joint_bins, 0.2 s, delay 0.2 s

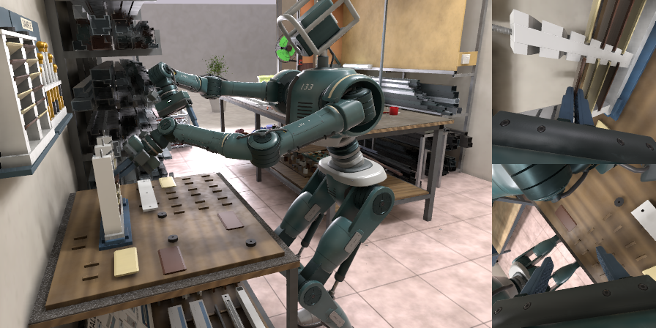R joints 95 25 -78 69 -64 98 -8, 503 -72 286, -26 38 -89, 79 -44 -42, 74. L joints 72 5 -66 58 -159 61 144, 735 31 197, 82 -2 -58, -58 0 -82, 4. Torso joints 293. Base. Camera 700 1107 532, -31 -90 -30, -94 34 -3

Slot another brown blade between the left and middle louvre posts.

128 128 128 128 128 128 128 172 128 128 127 128 128 128 128 0 128 128 128 128
